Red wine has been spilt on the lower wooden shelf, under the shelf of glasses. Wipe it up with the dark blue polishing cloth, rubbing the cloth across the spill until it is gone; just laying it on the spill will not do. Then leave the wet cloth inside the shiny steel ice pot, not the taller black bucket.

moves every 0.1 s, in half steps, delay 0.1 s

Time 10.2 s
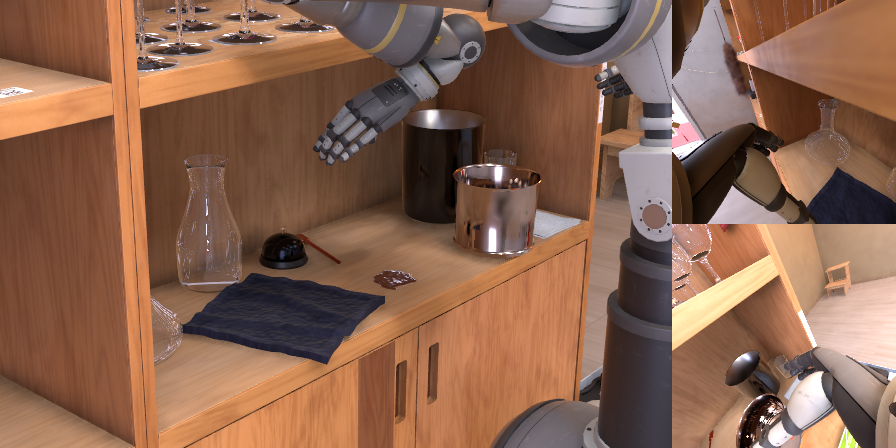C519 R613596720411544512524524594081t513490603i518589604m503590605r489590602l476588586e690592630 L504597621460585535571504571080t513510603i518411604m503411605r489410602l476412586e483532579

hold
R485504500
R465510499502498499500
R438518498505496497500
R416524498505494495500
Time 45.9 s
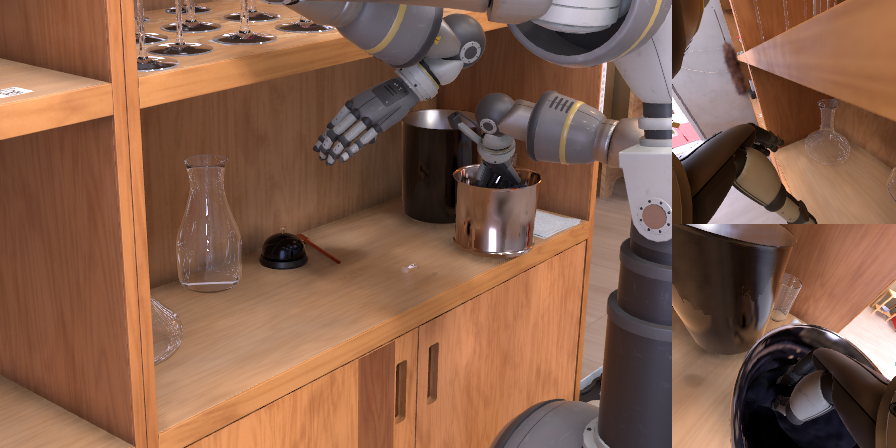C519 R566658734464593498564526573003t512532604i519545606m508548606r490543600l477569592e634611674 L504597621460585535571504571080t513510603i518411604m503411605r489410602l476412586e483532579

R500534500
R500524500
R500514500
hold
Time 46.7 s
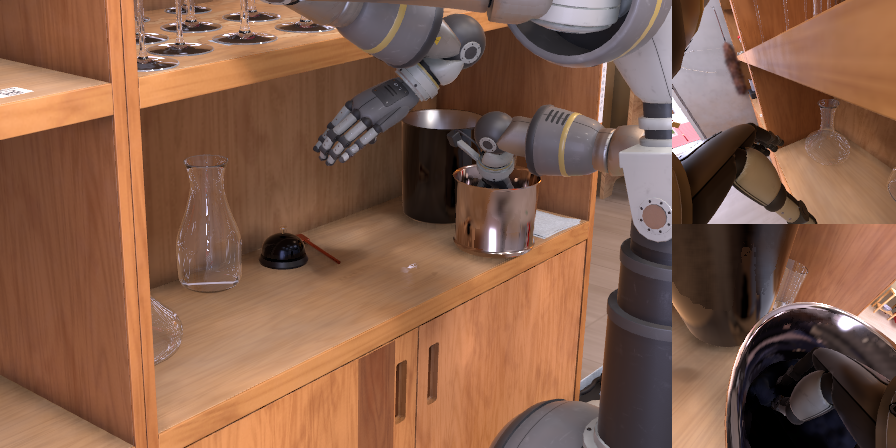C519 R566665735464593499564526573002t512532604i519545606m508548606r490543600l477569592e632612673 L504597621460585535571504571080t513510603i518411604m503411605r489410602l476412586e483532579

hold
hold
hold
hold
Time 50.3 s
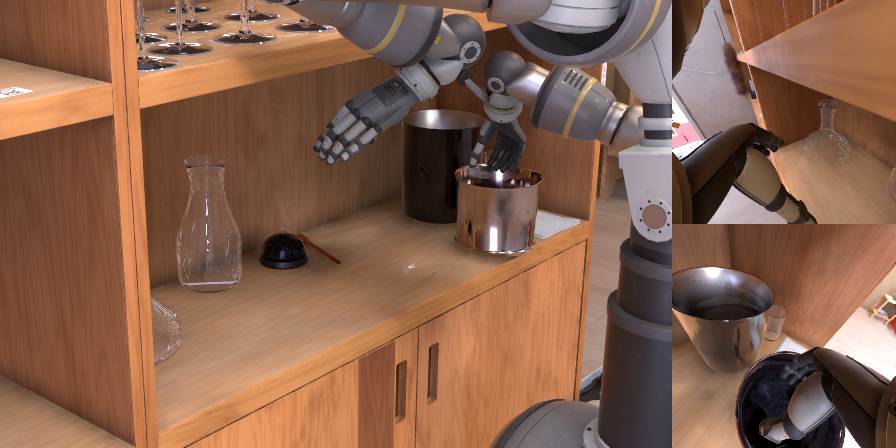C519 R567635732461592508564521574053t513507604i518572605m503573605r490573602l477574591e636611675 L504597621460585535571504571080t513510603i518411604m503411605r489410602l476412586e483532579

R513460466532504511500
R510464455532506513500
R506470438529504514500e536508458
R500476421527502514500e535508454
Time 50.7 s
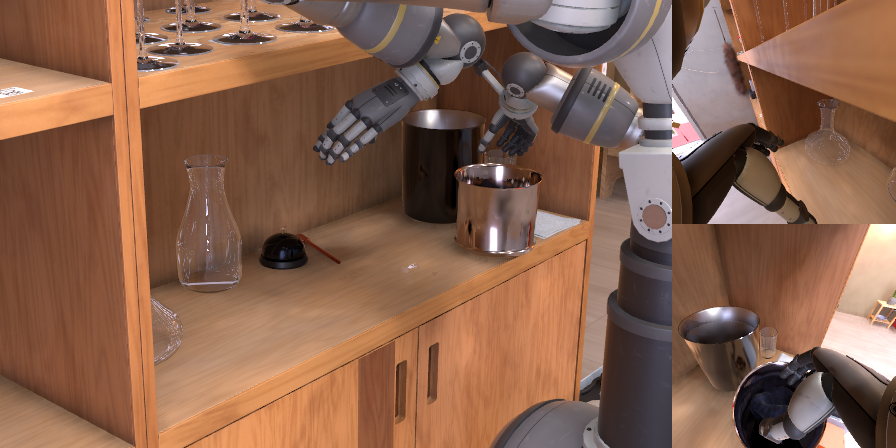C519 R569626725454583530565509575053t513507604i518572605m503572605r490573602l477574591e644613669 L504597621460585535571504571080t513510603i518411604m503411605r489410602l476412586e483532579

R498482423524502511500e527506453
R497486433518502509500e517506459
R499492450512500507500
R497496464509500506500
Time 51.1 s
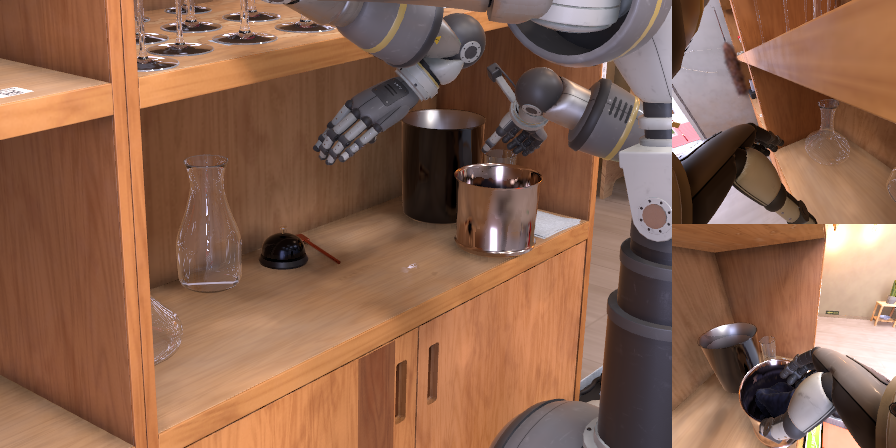C519 R569622710448573543565502576053t513507604i518572605m503572605r490573602l477574591e650614659 L504597621460585535571504571080t513510603i518411604m503411605r489410602l476412586e483532578

R497496481505500503500
hold
hold
hold
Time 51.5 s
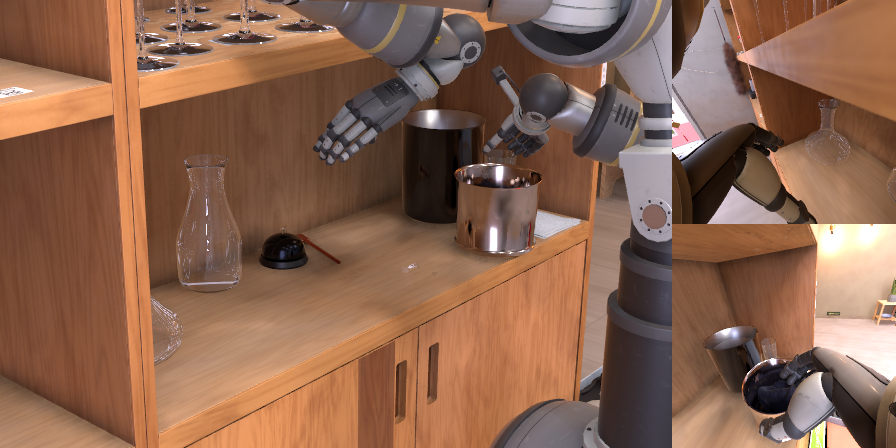C519 R569621706446571546565501576053t513507604i518572605m503572605r490573602l477574591e651614656 L504597621460585535571504571080t513510603i518411604m503411605r489410602l476412586e483532579

hold
hold
hold
hold
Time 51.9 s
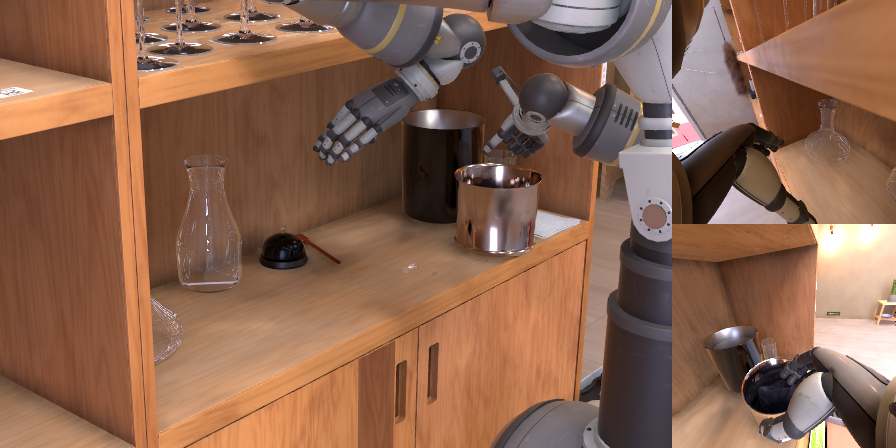C519 R569621706446571546565501576053t513507604i518572605m503572605r490573602l477574591e651614656 L504597621460585535571504571080t513510603i518411604m503411605r489410602l476412586e483532579

hold
hold
hold
hold
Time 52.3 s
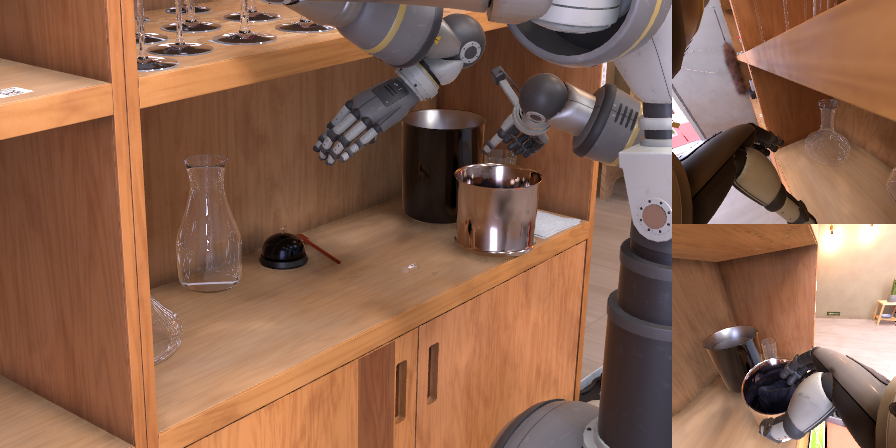C519 R569621706446571546565501576053t513507604i518572605m503572605r490573602l477574591e651614656 L504597621460585535571504571080t513510603i518411604m503411605r489410602l476412586e483532579

hold
hold
hold
hold
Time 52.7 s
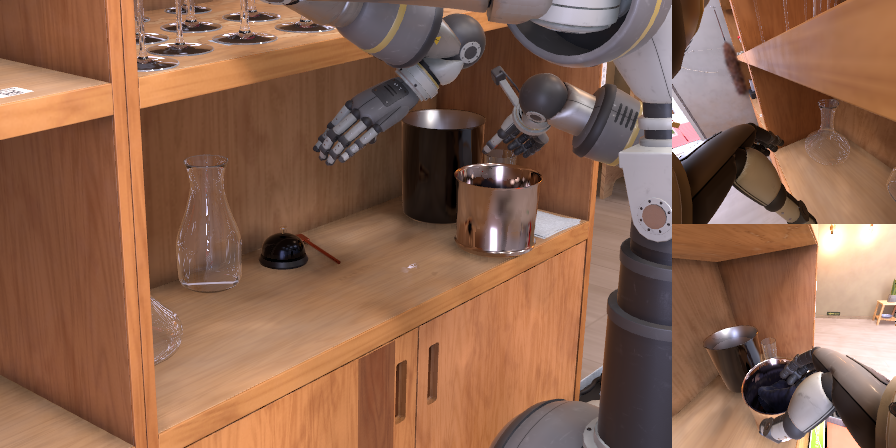C519 R569621706446571546565501576053t513507604i518572605m503572605r490573602l477574591e651614656 L504597621460585535571504571080t513510603i518411604m503411605r489410602l476412586e483532579

hold
hold
hold
hold
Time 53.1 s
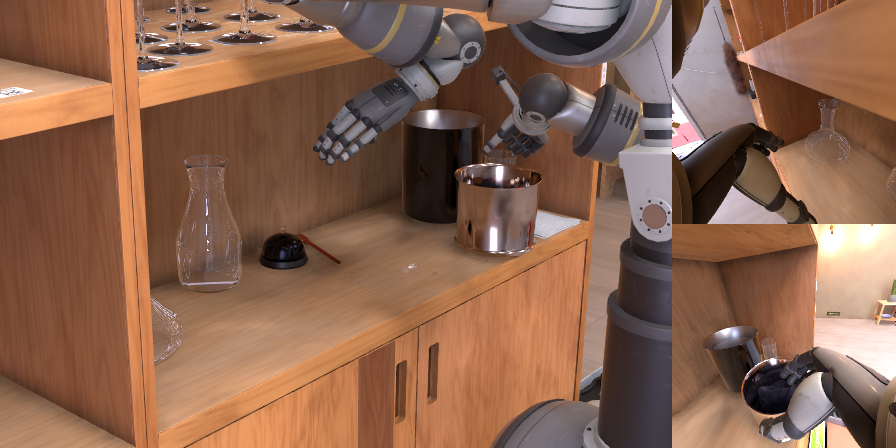C519 R569621706446571546565501576053t513507604i518572605m503572605r490573602l477574591e651614656 L504597621460585535571504571080t513510603i518411604m503411605r489410602l476412586e483532579

done
